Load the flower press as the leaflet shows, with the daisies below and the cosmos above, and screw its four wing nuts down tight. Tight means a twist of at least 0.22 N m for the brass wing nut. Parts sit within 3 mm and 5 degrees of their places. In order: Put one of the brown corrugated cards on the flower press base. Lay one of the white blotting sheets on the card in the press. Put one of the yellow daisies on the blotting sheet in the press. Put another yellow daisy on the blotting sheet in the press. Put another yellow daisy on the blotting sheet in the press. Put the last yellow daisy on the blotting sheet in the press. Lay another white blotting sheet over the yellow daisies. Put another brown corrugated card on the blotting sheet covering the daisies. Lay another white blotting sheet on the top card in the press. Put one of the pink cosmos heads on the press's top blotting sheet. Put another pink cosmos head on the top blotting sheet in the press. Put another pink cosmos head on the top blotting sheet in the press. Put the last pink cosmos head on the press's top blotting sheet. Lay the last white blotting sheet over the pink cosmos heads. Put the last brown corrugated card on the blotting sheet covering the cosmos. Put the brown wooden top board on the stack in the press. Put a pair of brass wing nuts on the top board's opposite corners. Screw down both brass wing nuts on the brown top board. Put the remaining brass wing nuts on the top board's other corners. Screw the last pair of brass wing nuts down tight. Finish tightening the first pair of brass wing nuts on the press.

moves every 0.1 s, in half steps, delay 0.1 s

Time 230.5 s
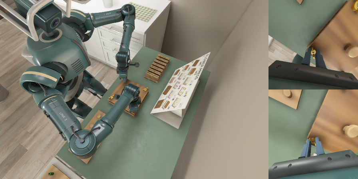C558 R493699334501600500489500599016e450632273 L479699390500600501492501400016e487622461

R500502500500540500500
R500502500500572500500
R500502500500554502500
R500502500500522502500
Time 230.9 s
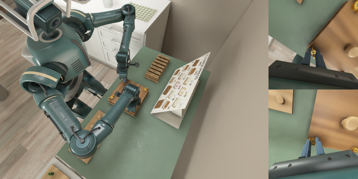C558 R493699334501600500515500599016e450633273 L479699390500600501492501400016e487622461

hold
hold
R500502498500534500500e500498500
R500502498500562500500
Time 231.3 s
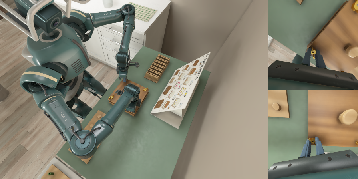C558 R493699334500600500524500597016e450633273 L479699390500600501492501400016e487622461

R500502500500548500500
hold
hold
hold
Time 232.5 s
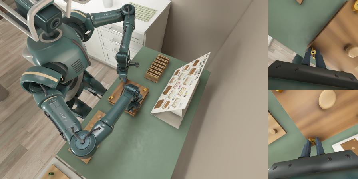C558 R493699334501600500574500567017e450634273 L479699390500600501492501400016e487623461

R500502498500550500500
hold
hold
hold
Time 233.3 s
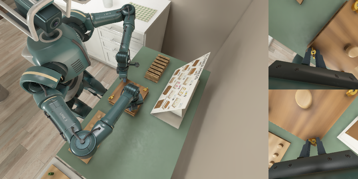C558 R493699334500600500597500523023e450634273 L479699390500600501492501400016e487622461

hold
hold
R502502500500488500500 L498500500500544500500
R502502500500464500500 L498500500500588502500
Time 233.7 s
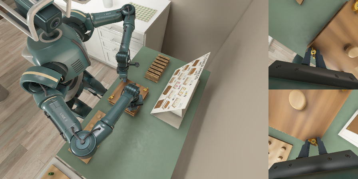C558 R493699334500600500599500516026e450634273 L479699390500600501492501400016e487622461

R502502500500450500500 L498500500500604502500e500496500
R502502500500452500500 L500500500500606500500
R502500500500470498500 L500500500500606500500
L500500500500606500500e500492498
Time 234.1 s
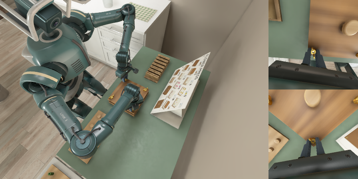C558 R493699334500600500588501547017e450634273 L479699391500600501429501429016e487622461

L500498498500606500500
L500498498500606500500
L498498499500608500500
L498498499500608500500e500496500
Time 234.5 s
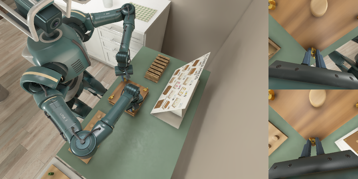C558 R493699334500600499586500552016e450634273 L479699391500600501400500499016e487621461

Re500492498 L498498499500606502500
L498498499500606502500
L498498500498608500500e499496502
L498498500498608500500
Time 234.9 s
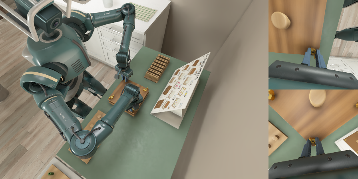C558 R493699334500600499586500552016e450633273 L479699390500600502429499570017e487621460

L498498500500606500500
L498498500500606500500e500496500
L498498500500608500500
L498498500500600500500
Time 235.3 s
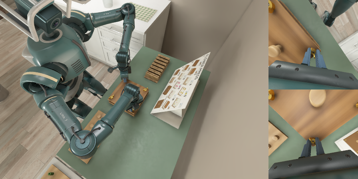C558 R493699334500600499586500552016e450633273 L479699390501600501500499600017e487621460

L498498500500564502500
hold
L498498500500506500500
hold
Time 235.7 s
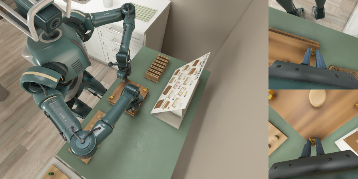C558 R493699334500600499586500552016e451633273 L479699391500600501545499589017e487621460

hold
L498498500500536500500e500492498
L498498500500564500500
L498498500500548500500
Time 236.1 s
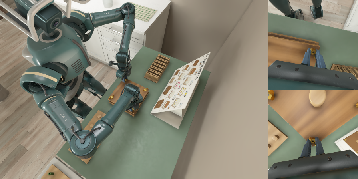C558 R493699334500600499586500552016e451633273 L479699391500600501559499580017e487620460

hold
hold
hold
L498498500500530500500
L498498500500550500500
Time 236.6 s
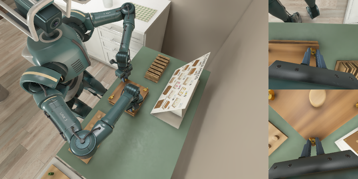C558 R493699334500600499586500552016e451633273 L479699391501600501568499573018e487620460

L500498500500540500500
hold
L501498496498510500500
hold
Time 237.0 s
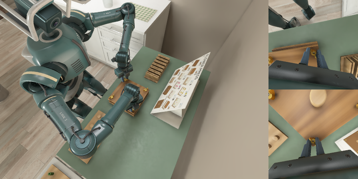C558 R493699334500600499586500552016e451633273 L478699391500600502582499557023e487620460

hold
R502500501502500500538 L503498495498502500531
hold
R500502500500500500500
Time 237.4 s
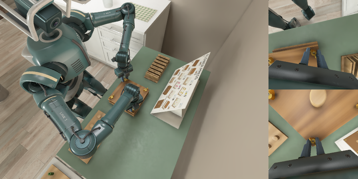C558 R493699334500600500586500552021e451633273 L478699391500600501583499555028e487620460

hold
R498500500
hold
R500496500 L500496500
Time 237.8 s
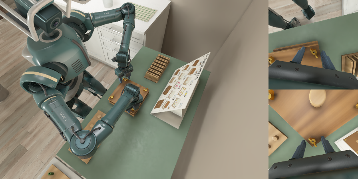C558 R493699334500600500586500552054e451633273 L479699390500600501584500555054e487620460

R500482500 L502472501
R498468500500492500500 L513448503500496500500e493468506
R493462498500456500500 L546454509502464500500e492468517
R487464497500418500500 L580476513502430500500e494486516
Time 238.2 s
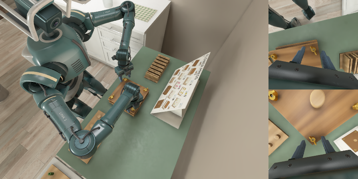C558 R493696334500600500585500553054e450632273 L480693391500600501583500556054e486617462

R476474496500400500500 L598492504500416500500e500502500
R466486494500396500500 L600496489500414500500e507506478
R461494491500396500500 L587500461500414498500e512506451
R459498494500398500500 L572500434500414498500e516508424
